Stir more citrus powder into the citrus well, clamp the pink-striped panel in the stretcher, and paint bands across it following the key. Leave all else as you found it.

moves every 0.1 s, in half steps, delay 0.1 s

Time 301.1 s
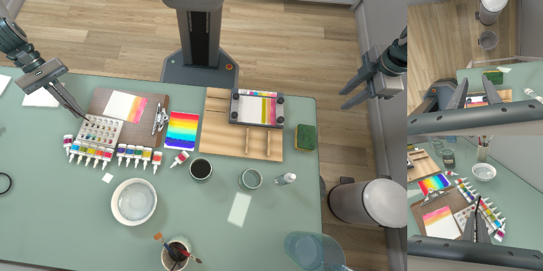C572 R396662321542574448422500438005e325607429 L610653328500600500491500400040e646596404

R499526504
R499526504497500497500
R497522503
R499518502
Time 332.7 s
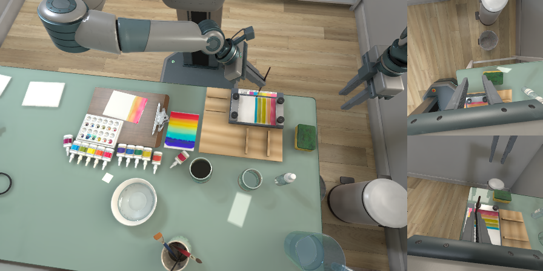C572 R550662351570570492488500401005e420597351 L610653328500600500491500400040e646596404

hold
hold
hold
hold
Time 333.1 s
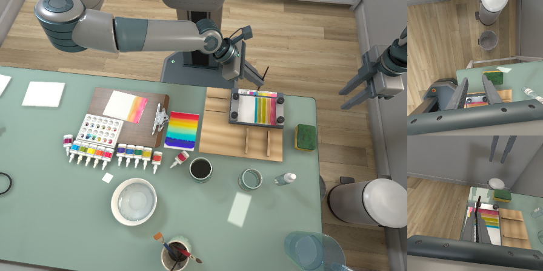C572 R549662351570570492488500401005e418597352 L610653328500600500491500400040e646596404

hold
hold
R496498502
hold
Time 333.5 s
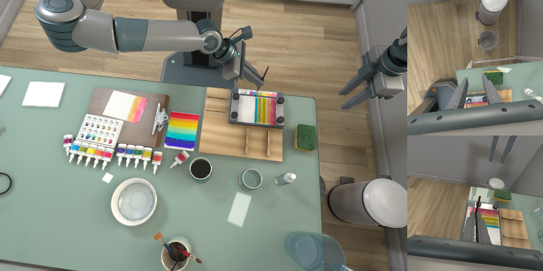C572 R549662351570571492488500401005e418597352 L610653328500600500491500400040e646596404

hold
hold
hold
R497504503
